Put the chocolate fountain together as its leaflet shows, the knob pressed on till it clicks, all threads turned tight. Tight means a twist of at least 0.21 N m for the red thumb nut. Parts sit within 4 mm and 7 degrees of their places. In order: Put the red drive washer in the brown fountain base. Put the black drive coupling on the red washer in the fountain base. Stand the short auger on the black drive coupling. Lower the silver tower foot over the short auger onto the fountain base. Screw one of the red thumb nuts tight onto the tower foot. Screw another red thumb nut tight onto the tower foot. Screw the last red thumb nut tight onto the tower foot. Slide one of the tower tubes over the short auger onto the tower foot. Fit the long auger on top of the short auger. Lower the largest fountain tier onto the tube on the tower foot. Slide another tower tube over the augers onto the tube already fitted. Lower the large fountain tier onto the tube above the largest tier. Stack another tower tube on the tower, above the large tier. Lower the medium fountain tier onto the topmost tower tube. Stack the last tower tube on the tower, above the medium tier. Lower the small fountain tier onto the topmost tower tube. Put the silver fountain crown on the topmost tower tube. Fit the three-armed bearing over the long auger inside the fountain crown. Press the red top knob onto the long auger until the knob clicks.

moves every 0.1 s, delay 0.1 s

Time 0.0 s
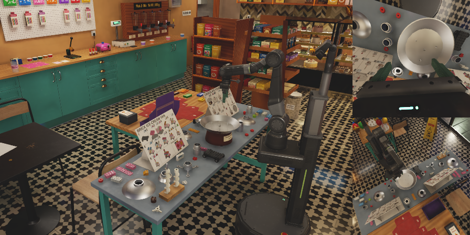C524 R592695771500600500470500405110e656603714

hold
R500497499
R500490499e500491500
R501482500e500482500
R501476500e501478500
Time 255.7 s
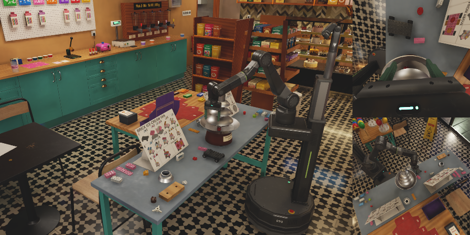C524 R562716720500600500407500538080e641608735

R498518497
R500507499
hold
hold
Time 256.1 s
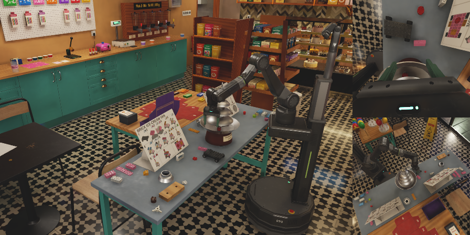C524 R561724719500600500407500538080e637613733

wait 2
B500501500
B503505500
B509514500
B515524500
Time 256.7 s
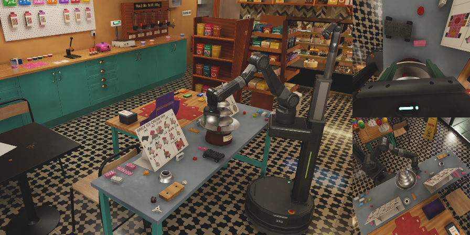C524 R560724718500600500407500538080e634613731

R499501499 B521533500
B526540500
B529546500
B532551499
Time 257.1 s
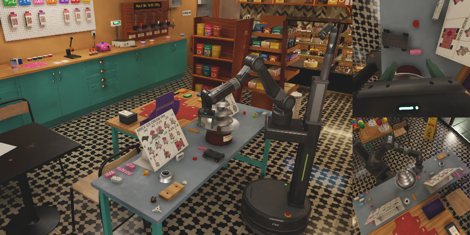C524 R546724706500600500407500538080e619613718

B534554499
B534555500
B534554500
B532551500
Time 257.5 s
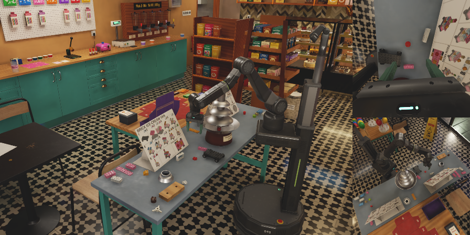C524 R527724690500600500407500538080e603613704

B529546500
B525540500
B521533500
B515524500
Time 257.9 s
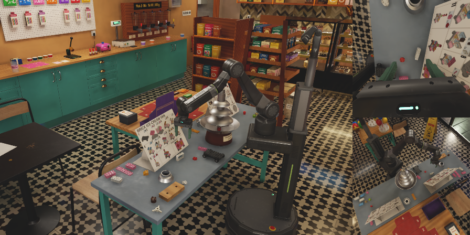C524 R507724672500600500407500538080e581613685

B509514500
hold
hold
hold
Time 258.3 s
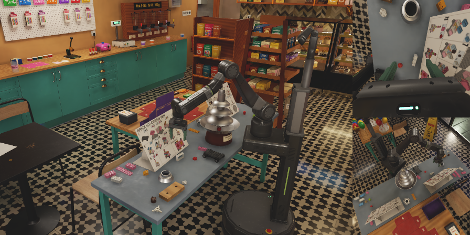C524 R502724668500600500407500538080e578613682

hold
hold
hold
hold
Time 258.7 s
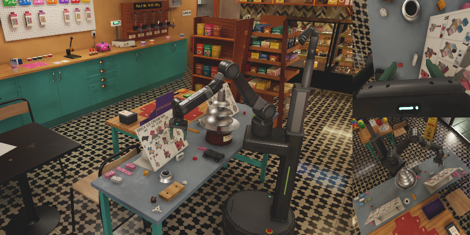C524 R502724668500600500407500538080e578613682

R501500500
R498503496
R495507491
R490514482
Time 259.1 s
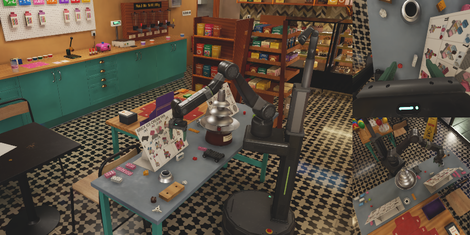C524 R501725667500600500407500538080e577614682

R485520472
R481527463
R479530458
R480533456
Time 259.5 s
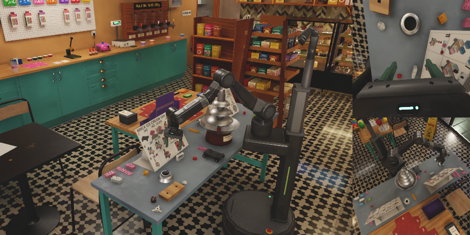C524 R492737651500600500407500538080e568629671

R481533457
R484531463
R487528470
R492520479
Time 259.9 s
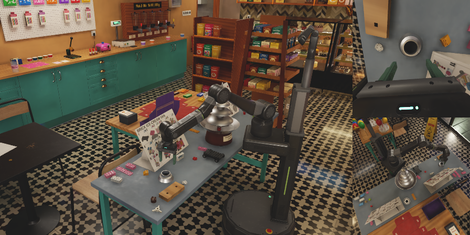C524 R485750636500600500407500538080e563645663

R495511488
R498504496
hold
hold
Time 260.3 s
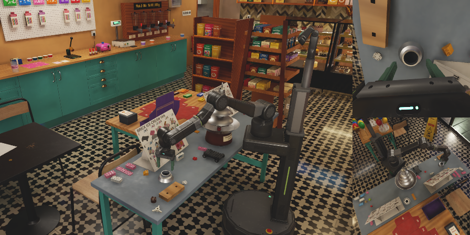C524 R483755631500600500407500538080e561654659

hold
hold
hold
R501498501
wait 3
R502504501
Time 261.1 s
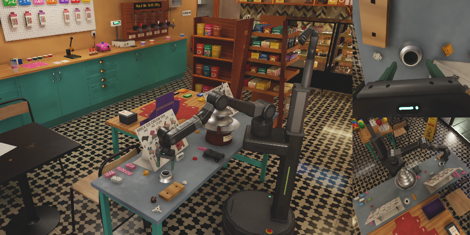C524 R483755631500600500407500538080e561654659

R502510501
R502518500500499500500
R501522500
R501520501
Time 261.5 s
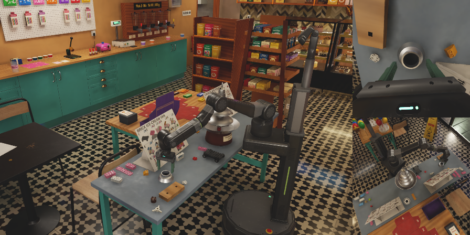C524 R483761631500600500407500537080e560657658

R501513501
R501506501
hold
R501498500
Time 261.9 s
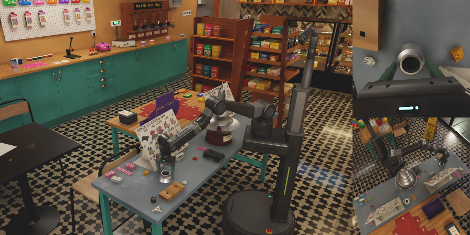C524 R483766631500600500407500537080e559661658

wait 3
R501499501500500500460
R501499501500500500460
R501499501500500500460
hold
R501499500500500500460
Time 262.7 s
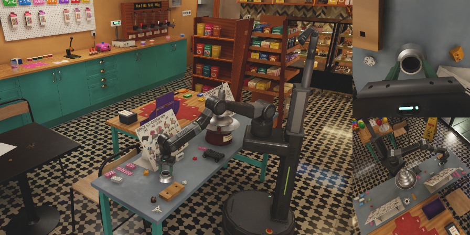C524 R483767631500600500407500537057e559661658

R501499500500500500490
R501499500500500500490
R502499501500500500490
hold
hold
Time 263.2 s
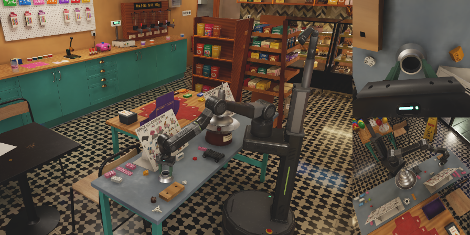C524 R483767631500600500407500537057e559661658

hold
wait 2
R501492500
R502483501
R507471507
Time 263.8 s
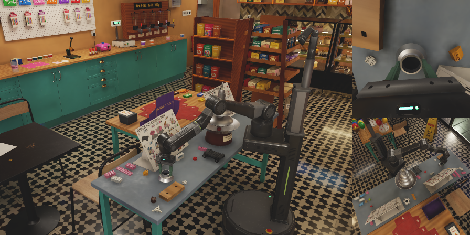C524 R483763631500600500407500537057e560659658

R515462515
R523455524
R529453530
R532453533
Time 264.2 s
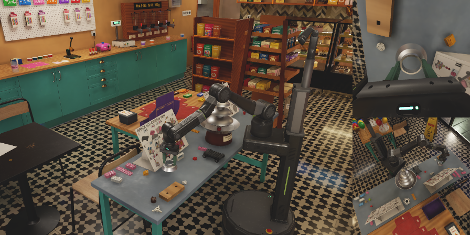C524 R492745640500600500407500537057e567636665

R532453533
R531454533
R531454534
R530453535
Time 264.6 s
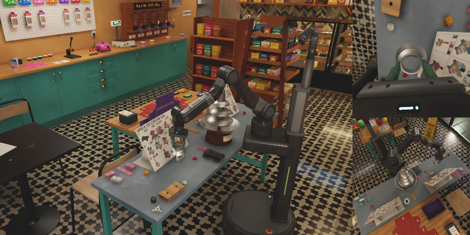C524 R504728653500600500407500537057e577619673

R530453535
R530454535
R530454535
R530454536
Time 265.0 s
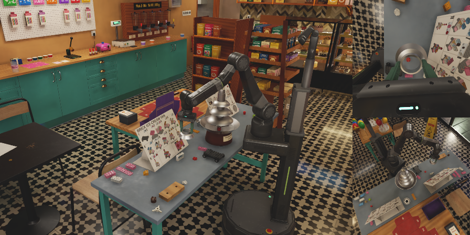C524 R517708668500600500407500537057e592602685

R529454537
R529455537
R529456537
R529456538
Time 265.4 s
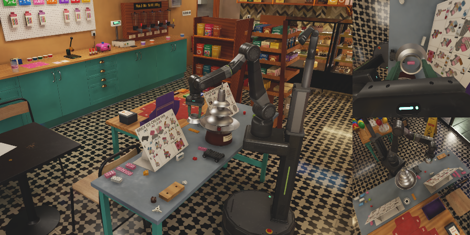C524 R532686685500600500407500537057e615588699

R529456539
R529457539
R529458540
R530459541
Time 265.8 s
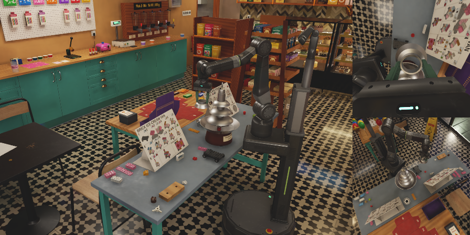C524 R543670700500600500407500537057e629584706

R530460542
R530462543
R530464544
R531467546
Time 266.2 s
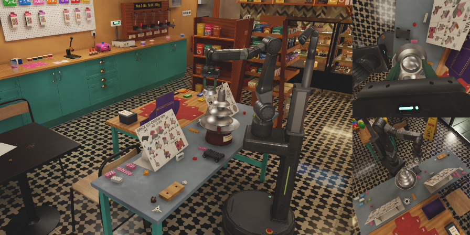C524 R558651721500600499407500537057e650582712

R532471548
R532477550
R532484551
R530494548
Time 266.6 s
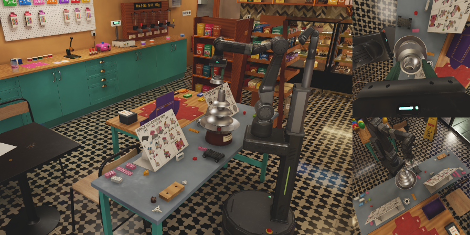C524 R571642739500600499407500537057e658582711

R525503541
R517506529
R510505518
R504503509
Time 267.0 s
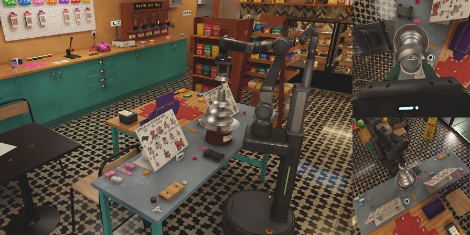C524 R581644755500600500407500537057e660583707

hold
hold
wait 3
R499500499
hold
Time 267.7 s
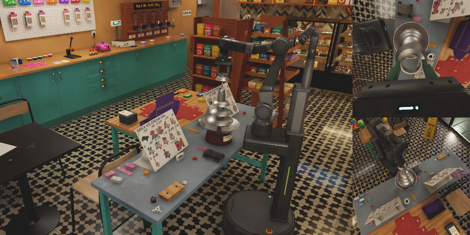C524 R581644756500600500407500537057e660583707

hold
hold
R501505499
R501512498
R501518498500500501500
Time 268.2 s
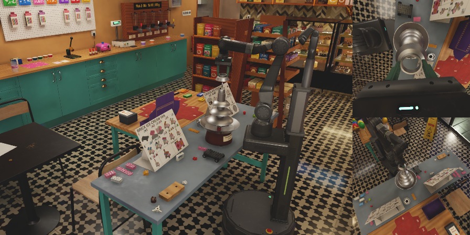C524 R581646755500600500407500537057e660583707

R501523499
R500527500
R500529500
R500524500
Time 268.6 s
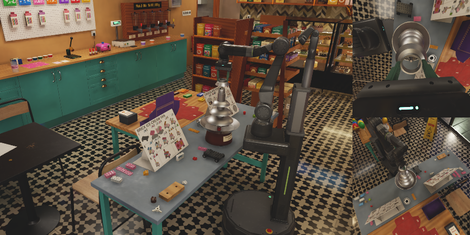C524 R581657755500600500407500537057e659582707

R500518500
R500514500
R500513500
R500511500
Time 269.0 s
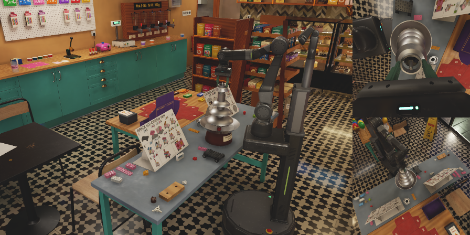C524 R581664755500600500407500537057e658582708

R500508500
R500504500
hold
hold
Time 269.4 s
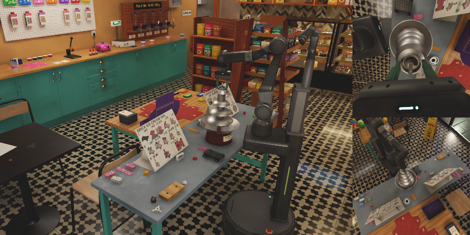C524 R581668755500600500407500537057e656582708

hold
R500505499
R500511499
R500514500
R500513500
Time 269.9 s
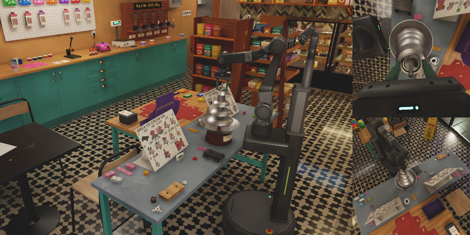C524 R581672755500600500407500537057e655582709

R500508500
hold
hold
R500501500501500500517
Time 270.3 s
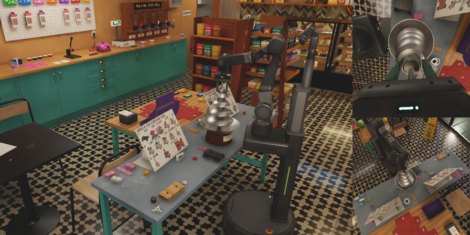C524 R581674755500600500407500537057e654582709

hold
hold
hold
R500500500
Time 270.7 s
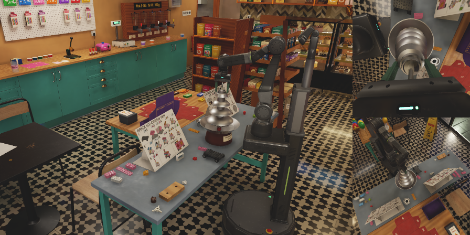C524 R581675755500600500407500537074e654582709

hold
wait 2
R500493500
R500484500
R500470500
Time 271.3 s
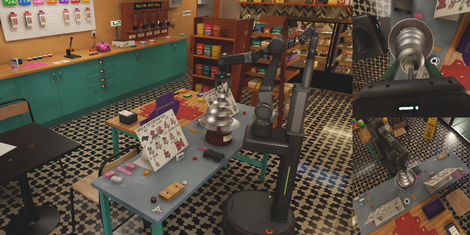C524 R581671755500600501407499537074e656582709

R500458502500500500536
R500453510
R498458521499500500500
R494485537
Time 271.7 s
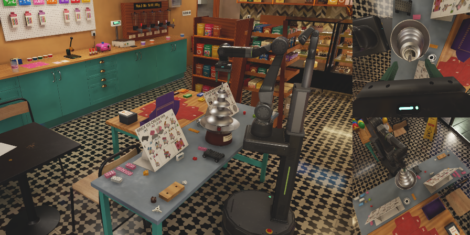C524 R581654758499600501407499537074e658582707

R490514549
R487534551
R486543546500501500500
R485549539
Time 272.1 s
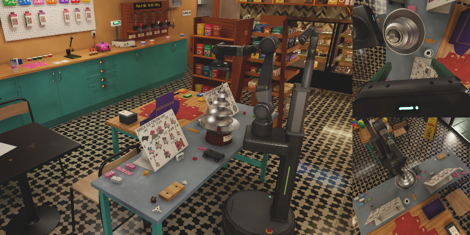C524 R577661778500600499407500537110e644582714

R485552534
R485554531
R485556529
R485557526
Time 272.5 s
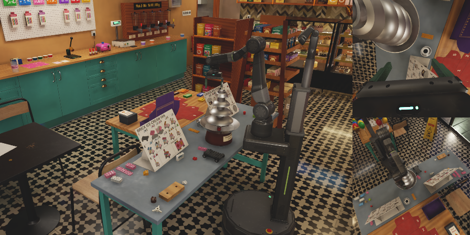C524 R570687795500600499407500538110e623587732

R484557524
R484558523
R484559522
R484559520501500500500
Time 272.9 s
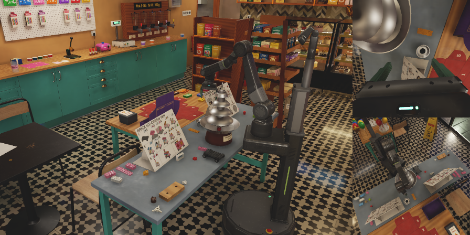C524 R562712806500600499407500538110e607597747

R484559519
R484558518
R485558516
R486553514
